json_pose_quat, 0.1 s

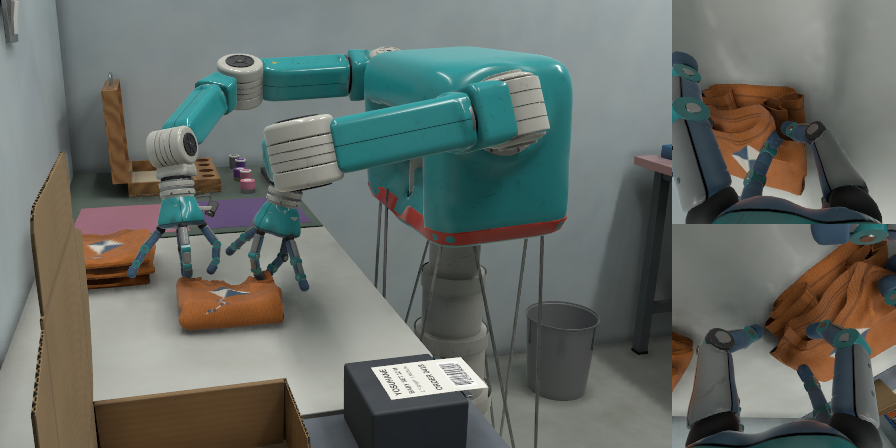R 509 24 47, -4 33 -94, -1 94 33, 56, tips 0 -38 123, 40 0 123, 0 32 123, -90 0 113. L 377 44 35, 28 9 -95, -79 -55 -28, 1, tips 0 5 122, 96 0 108, 0 -9 123, -94 0 111. Base. Camera 566 1243 484, -25 -93 -28, -97 26 0
{"right": {"position": [0.509, 0.024, 0.047], "rotation": [0.019, 0.007, -0.986, -0.168], "gripper": 0.056, "thumb": [0.000, -0.038, 0.123], "index": [0.040, 0.000, 0.123], "middle": [0.000, 0.032, 0.123], "ring": [-0.090, 0.000, 0.113]}, "left": {"position": [0.377, 0.044, 0.035], "rotation": [0.107, -0.873, 0.464, -0.106], "gripper": 0.001, "thumb": [0.000, 0.005, 0.122], "index": [0.096, 0.000, 0.108], "middle": [0.000, -0.009, 0.123], "ring": [-0.094, 0.000, 0.111]}, "base": [0.000, 0.000, 0.000]}

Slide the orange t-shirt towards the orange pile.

{"right": {"position": [0.494, 0.032, 0.048], "rotation": [0.021, 0.016, -0.986, -0.167], "thumb": [0.000, -0.037, 0.123], "index": [0.039, 0.000, 0.123]}, "left": {"position": [0.363, 0.049, 0.035], "rotation": [0.107, -0.877, 0.456, -0.105], "gripper": 0.000, "thumb": [0.000, 0.000, 0.118], "middle": [0.000, 0.000, 0.118], "ring": [-0.096, 0.000, 0.109]}, "base": [0.012, 0.001, -0.016]}
